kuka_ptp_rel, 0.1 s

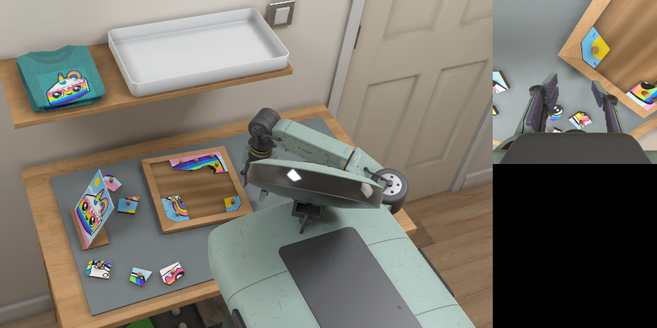R joints 83 106 -80 119 -72 90 96, 610 -144 77, 1 0 -100, 85 53 1, 59. Torso joints 582. Base. Camera -504 512 1463, 62 -34 -71, -40 -91 9

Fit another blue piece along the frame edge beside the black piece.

PTP_REL {A1 4.79, A2 -0.58, A3 1.02, A4 2.15, A5 0.00, A6 0.55, A7 -2.77}
